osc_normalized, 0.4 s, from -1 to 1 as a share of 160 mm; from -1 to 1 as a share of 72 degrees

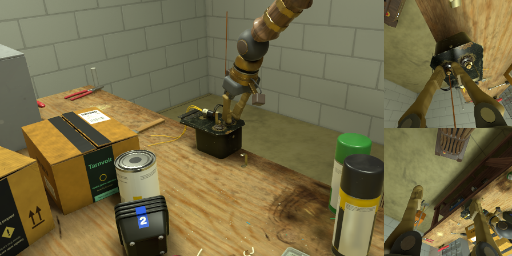R 363 21 379, 0 0 -100, 0 100 0, 100. L 561 291 102, 30 -18 -94, 51 86 0, 15. Camera 322 1119 468, 36 -83 -42, -93 -37 -6

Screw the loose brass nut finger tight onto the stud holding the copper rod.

[0.000, 0.000, 0.000, 0.000, 0.000, 0.000, -1.00, 0.004, -0.004, 0.008, 0.000, 0.000, 0.000, 0.70]
